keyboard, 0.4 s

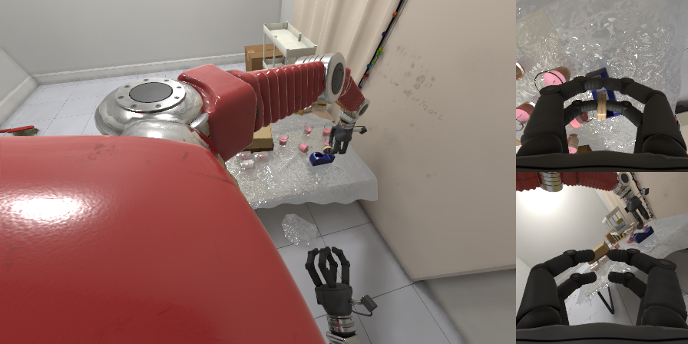R 186 519 120, -5 -13 99, 79 60 12, 16, tips 18 -16 131, 18 16 130, -18 16 130, -18 -16 130. L 365 608 575, 4 100 -1, -12 0 -99, 0, tips 18 8 130, 18 -5 130, -18 -13 130, -18 13 131. Camera 697, 0 81 59, 100 0 0

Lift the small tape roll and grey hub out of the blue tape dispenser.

L> a9 r7 s3 j3
